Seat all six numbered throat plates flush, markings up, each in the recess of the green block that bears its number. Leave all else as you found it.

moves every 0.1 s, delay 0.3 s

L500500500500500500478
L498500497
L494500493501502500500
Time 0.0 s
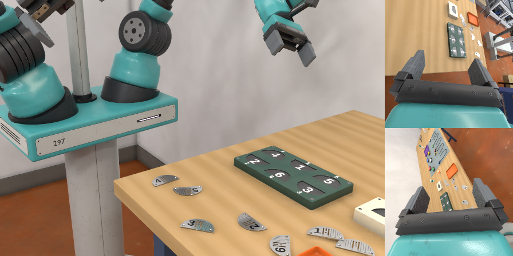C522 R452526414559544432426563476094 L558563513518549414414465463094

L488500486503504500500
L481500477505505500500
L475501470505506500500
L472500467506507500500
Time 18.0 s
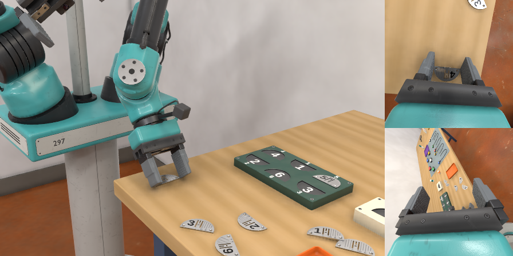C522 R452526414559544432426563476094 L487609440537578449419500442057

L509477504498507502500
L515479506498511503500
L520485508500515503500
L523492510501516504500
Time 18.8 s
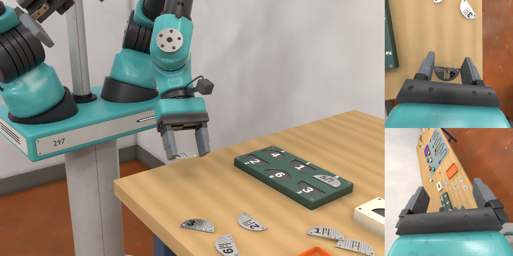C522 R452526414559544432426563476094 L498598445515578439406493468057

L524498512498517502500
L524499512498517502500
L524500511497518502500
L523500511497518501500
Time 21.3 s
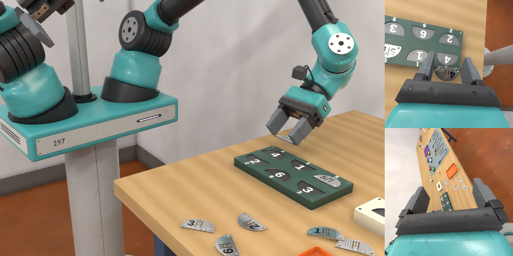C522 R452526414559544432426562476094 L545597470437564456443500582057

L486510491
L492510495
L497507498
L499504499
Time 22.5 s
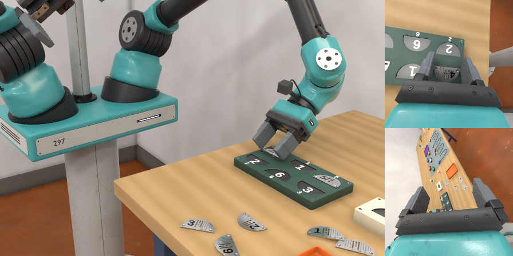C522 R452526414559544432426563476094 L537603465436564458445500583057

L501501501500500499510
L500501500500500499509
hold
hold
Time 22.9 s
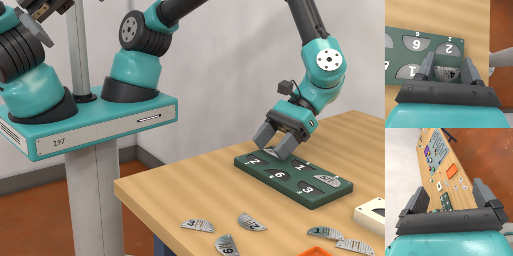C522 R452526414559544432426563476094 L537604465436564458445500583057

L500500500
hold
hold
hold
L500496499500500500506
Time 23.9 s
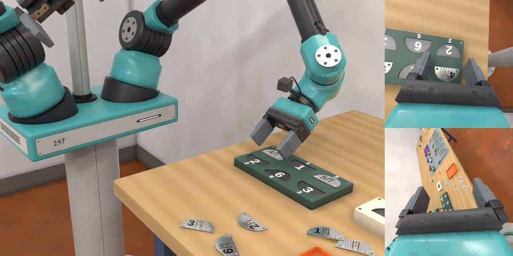C522 R452526414559544432426562476094 L537600463436564458445500583072

L488499454502500497500
L489500453502500497500
L488500452501499497500
L488501452501499497500
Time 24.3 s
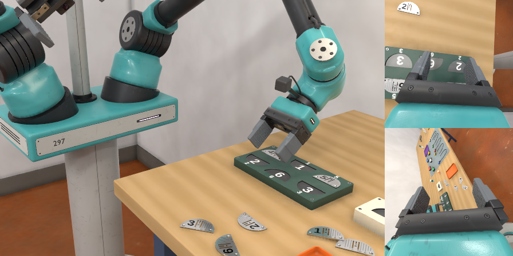C522 R452526414559544432426562476094 L533598448438568460445500584072

L488501453501500497500
L488503453502500497500
L489506456
L490509461501499498500
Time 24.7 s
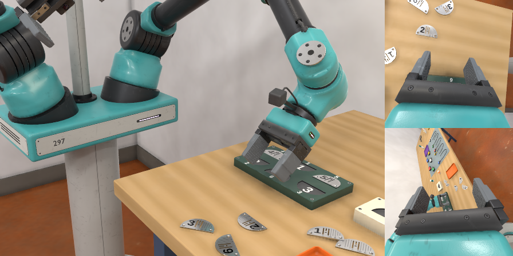C522 R452526414559544432426562476094 L529598427441571462445500584072

L493508471
L495505482500500499500
L499503492
L499501497
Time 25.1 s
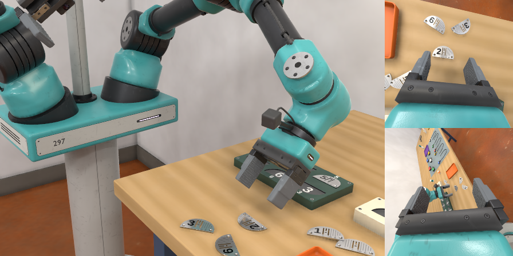C522 R452526414559544432426562476094 L525601410443574463445499583072

hold
hold
L498506499
L496511498
L495514498
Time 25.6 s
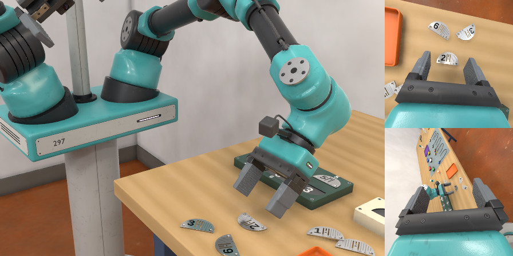C522 R452526414559544432426563476094 L524602408444574463445500583072

L496512499
L497509500
L499506500
L500504500
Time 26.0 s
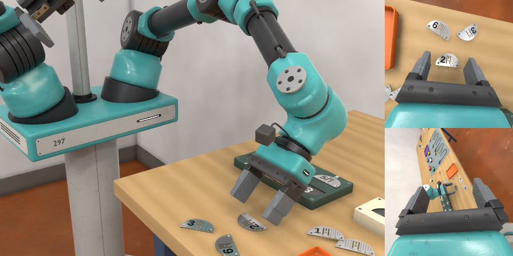C522 R452526414559544432426563476094 L523606407444574463445500583072

L500503500
hold
hold
L500501500500499500474
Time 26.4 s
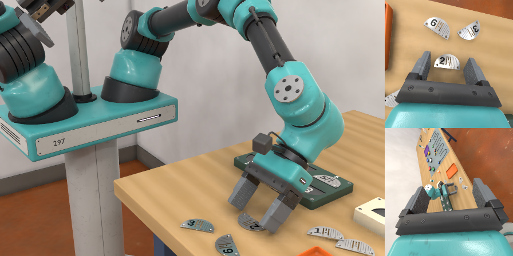C522 R452526414559544432426563476094 L522609407444574463445500583072

hold
L500501500501500500500
hold
hold
hold
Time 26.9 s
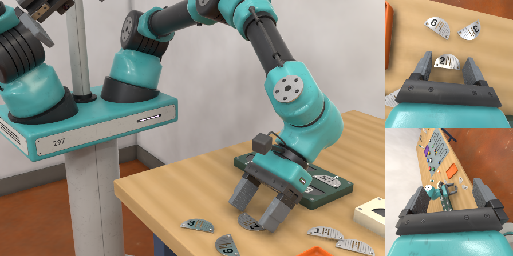C522 R452526414559544432426563476094 L522609407444574462444500583058

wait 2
L500495500
L500488502
L503480509500500499500
L506477519501500498500
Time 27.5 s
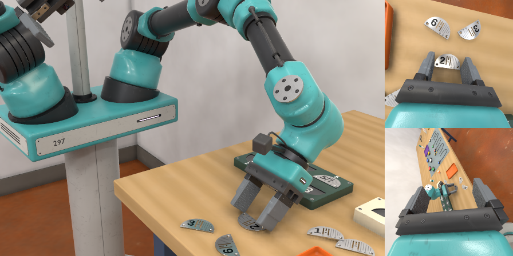C522 R452526414559544432426563476094 L522608407444574463444500583057

L511480531502500498500
L513486541502500497500
L515492547502499496500
L515497549503500496500
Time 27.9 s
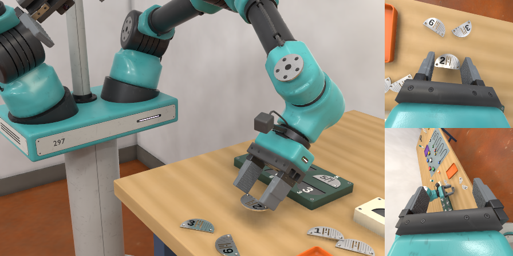C522 R452526414559544432426563476094 L525600415446576464444500583057

L516501549504500496500
L516501550503500496500
L516501550503500496500
L516500549503500496500
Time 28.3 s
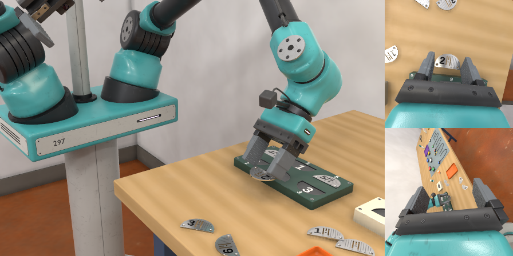C522 R452526414559544432426563476094 L531598436451580466444500583057

L515500546503500497500
L513501541503500497500
L510501530
L506500519501500498500
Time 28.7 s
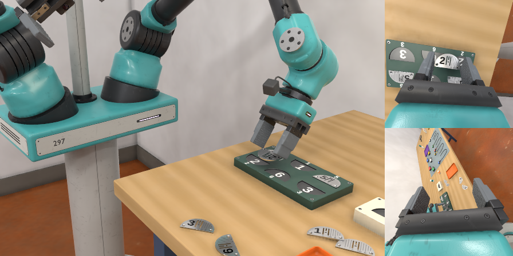C522 R452526414559544432426563476094 L537598457455584469443500582057

L503500508
L501500502
hold
hold
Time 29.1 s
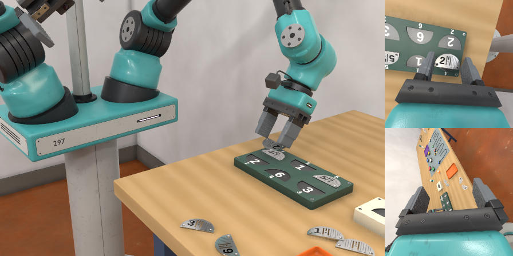C522 R452526414559544432426563476094 L540598467458586470443500582057

L494503496
L489507493500499500500
L486510491
L486511491
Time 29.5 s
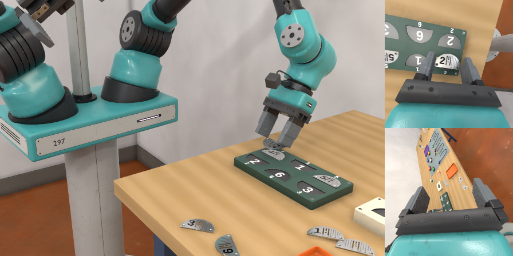C522 R452526414559544432426562476094 L539599466458586470443500582057

L488510492
L491507494
L495504496
L497502498
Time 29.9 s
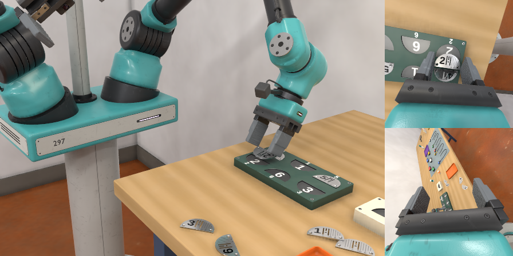C522 R452526414559544432426562476094 L533603462458586470443500582057

L497501498
L496501497
L496500497
L496500498
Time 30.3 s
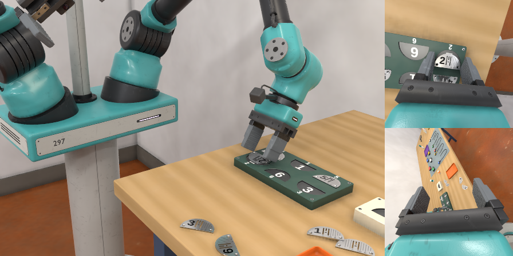C522 R452526414559544432426562476094 L531604461458586470442500582057

L497501499
L498502499
hold
R500500500
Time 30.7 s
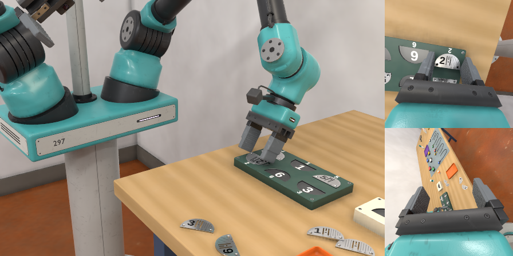C522 R452526414559544432426562476094 L530604460458586470442501582057

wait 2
L499501500500499501500
L500501500500498501500
hold
L500501500500499500510
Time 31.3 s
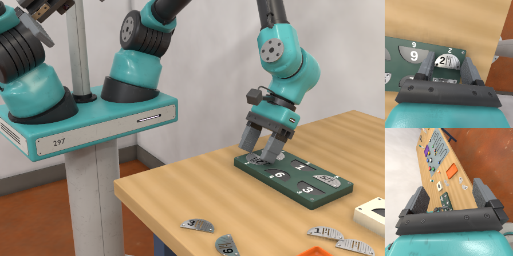C522 R452526414559544432426563476094 L530605460458586470442500581057

R500500500 L500501500500499500509
hold
hold
hold
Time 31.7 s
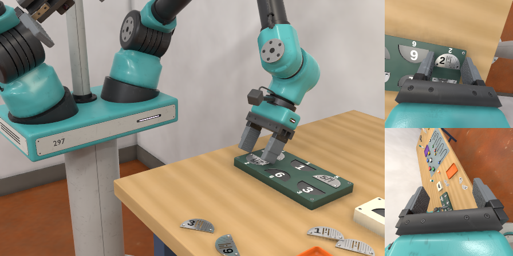C522 R452526414559544432426562476094 L530605460458586469441500580066

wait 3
L500496500500500500506
L501491498
L503488489500498500500
L506487479499494501500
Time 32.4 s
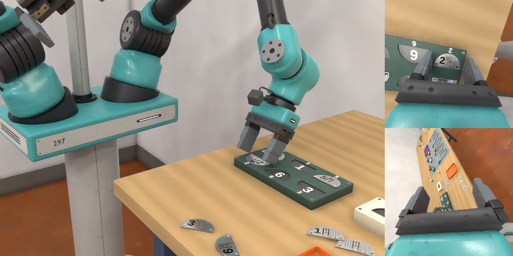C522 R452526414559544432426563476094 L531604460458586469440500580071

L510490466499491502500
L514495455498488502500
L515499448498487501500
L517499447498486501500
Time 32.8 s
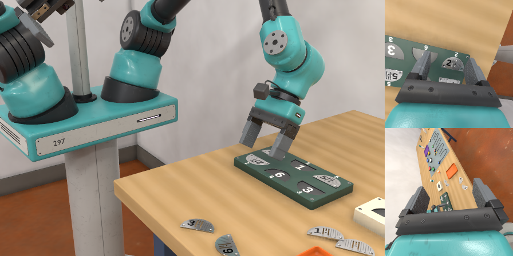C522 R452526414559544432426562476094 L533599451460585465434500575072

L517500446498485502500
L517500446497485502500
L516501446497486501500
L517502446497486501500
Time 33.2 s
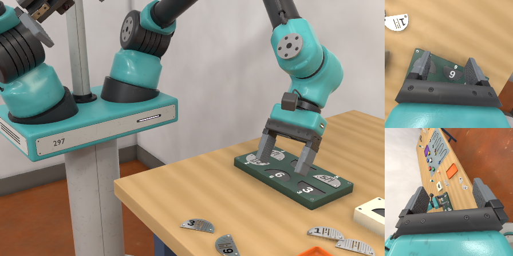C522 R452526414559544432426562476094 L541599429466583456420499560072

L516505449497486501500
L514508456497487500500
L510507467498490500500
L507505479499494500500
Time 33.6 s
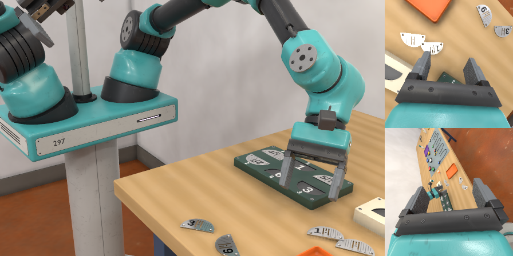C522 R452526414559544432426562476094 L548600406474581447410499543072

L503503490
L501502497
hold
hold
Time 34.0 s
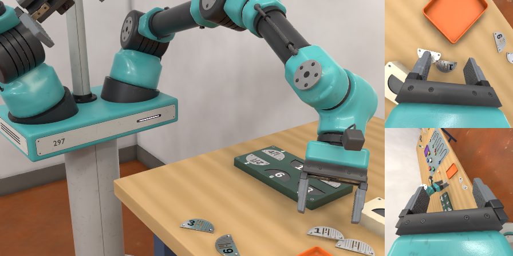C522 R452526414559544432426562476094 L551602396479580444406499534072

L500500500499500500460
L500500500499500500460
L500500500500500500460
L500500500500500500460
L500500500500500500460
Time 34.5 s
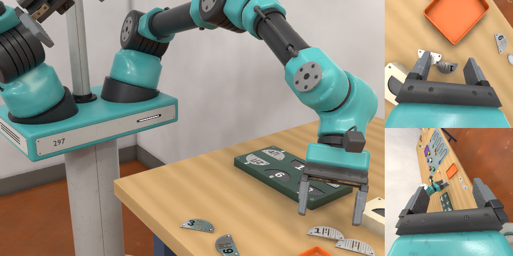C522 R452526414559544432426563476094 L551602396479579443406500534066

L500500500500500500465
hold
hold
hold
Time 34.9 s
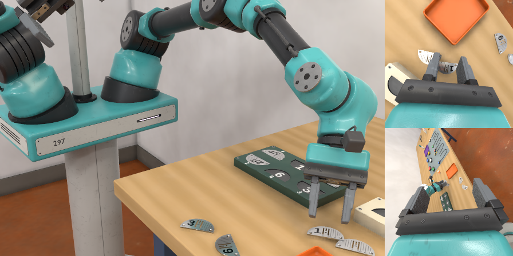C522 R452526414559544432426563476094 L552602396479579443406500534030

hold
hold
L500505502
L500510505500499500500
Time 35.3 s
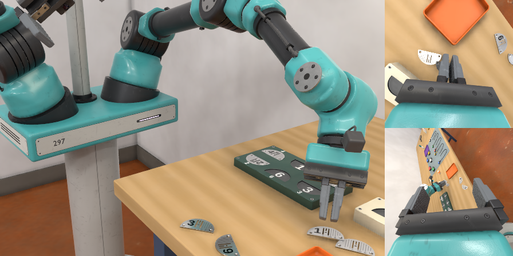C522 R452526414559544432426563476094 L551602396479579443406500534006

L500512506
L499511504
L499509502
L500507501
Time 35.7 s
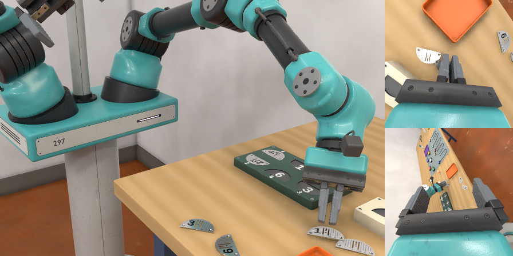C522 R452526414559544432426563476094 L551605398480579443406500533006

L500504500
L500502501
L499502505
L497502510
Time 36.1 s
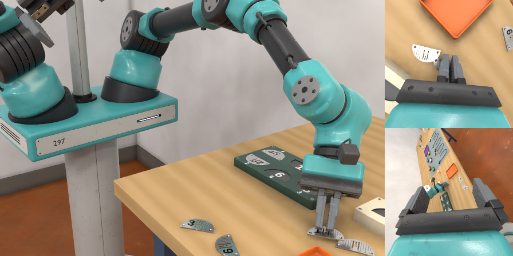C522 R452526414559544432426563476094 L551608398480579443406500533006

L497502513
L497500513501500500540
L498497508501500500540
L499493502500500500540
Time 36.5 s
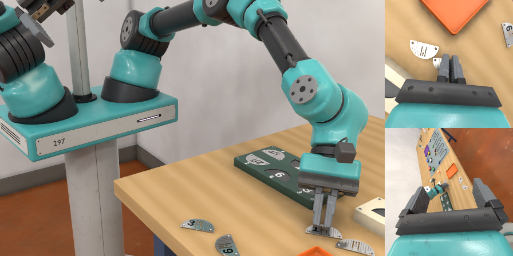C522 R452526414559544432426563476094 L550609402480579442406500533006

L500488495500500500540
L501486491500500500540
L501489494500500500535
L501492500
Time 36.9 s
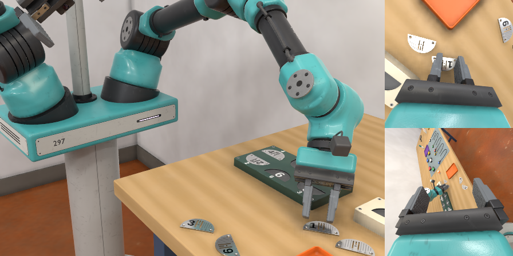C522 R452526414559544432426563476094 L550606403480580443406500533037

L500495501
hold
L500500500
hold
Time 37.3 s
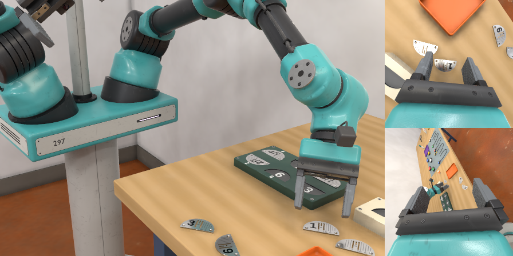C522 R452526414559544432426563476094 L550602402480580443406500533072

hold
L500500500500500500493
hold
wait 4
L500501499
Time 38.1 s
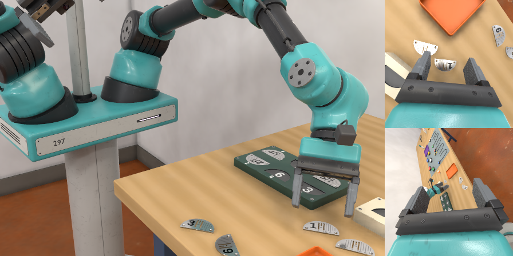C522 R452526414559544432426563476094 L550602402480580443406500533065

L500503497500499500500
L500505495
L500507493500498500500
L500510493
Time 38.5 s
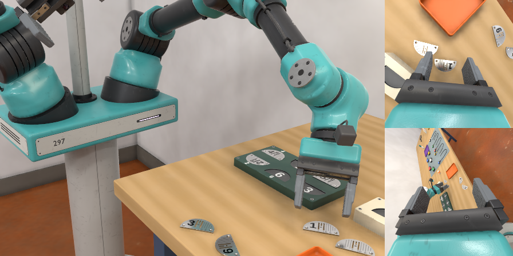C522 R452526414559544432426563476094 L550603401480580443405500532065

L500512495500499500500
L500511497500499500500
L500508498
L500506500
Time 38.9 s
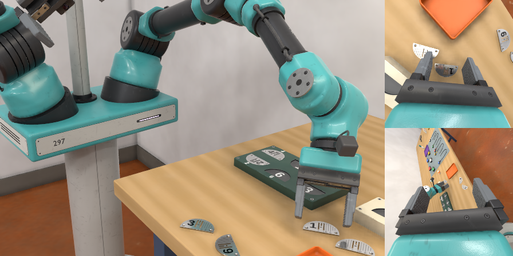C522 R452526414559544432426562476094 L550607399481580443405500530065

L500504500
L500502500
L500502500500500500482
hold
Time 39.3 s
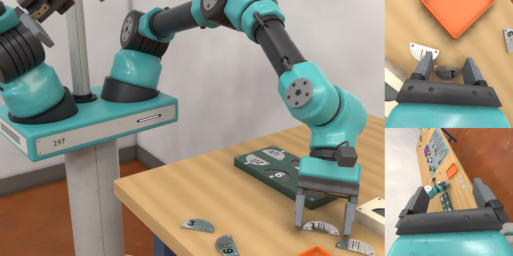C522 R452526414559544432426563476094 L550609398482580442405500530065

hold
hold
hold
hold
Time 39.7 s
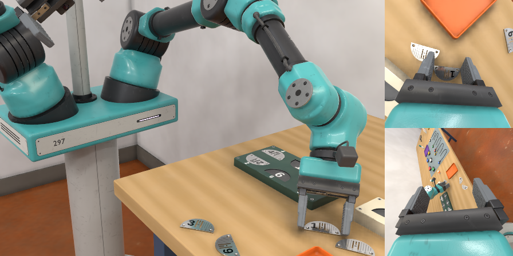C522 R452526414559544432426563476094 L550609398482580442405500530057

L499495500500500500500
L499488500499501499500
L499480502499504497500
L498478504499506495500
L498479506500510493500
L498485507501513491500
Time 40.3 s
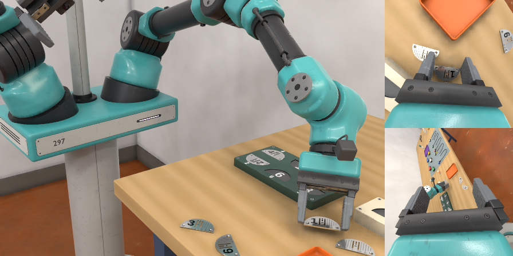C522 R452526414559544432426563476094 L550605399482579442405502532057

L497492508502515489500
L497497509503515489500
L497499509503515490500
L497498509503516490500
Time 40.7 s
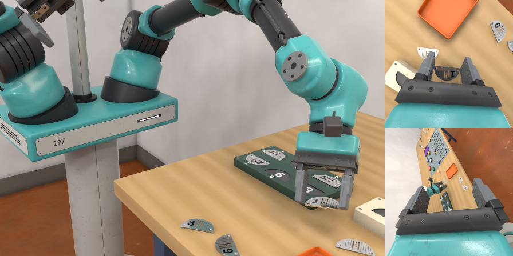C522 R452526414559544432426563476094 L549598402483582446414514549057

L497499509503517490500
L498499509504516490500
L498500510504516490500
L498500510504516491500
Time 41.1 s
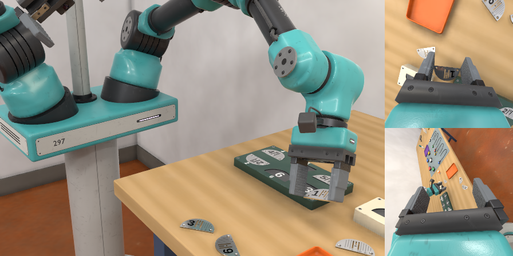C522 R452526414559544432426563476094 L548597406484587454431523568057

L499501510504516491500
L498501510504516492500
L498501510504517492500
L499502510504517492500
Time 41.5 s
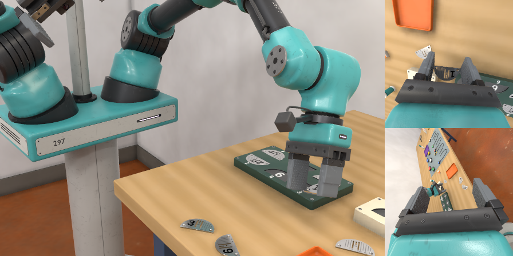C522 R452526414559544432426563476094 L547598410486592463453527584057

L498502510504516492500
L499502510505516493500
L499502511505517493500
L500503511505517493500
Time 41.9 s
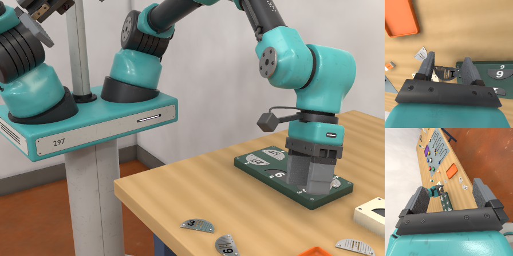C522 R452526414559544432426563476094 L546598414489595471479526594057

L499502510505517493500
L500502510505517494500
L500502511505517494500
L501503511506517494500
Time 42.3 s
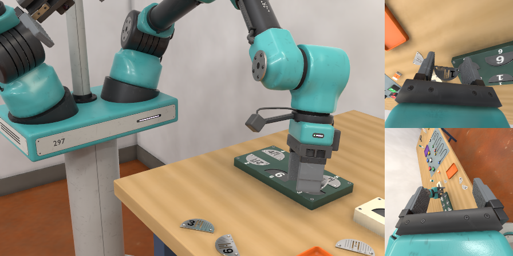C522 R452526414559544432426563476094 L546599419493598481506519598057

L500502510506517494500
L501503511506516495500
L501501511506517495500
L501502510506517495500
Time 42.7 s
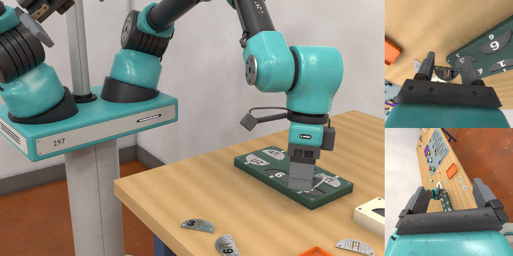C522 R452526414559544432426563476094 L546600423498600491532509594057

L501500510507517495500
L502499510507517495500
L501498510507517496500
L501498510507517496500
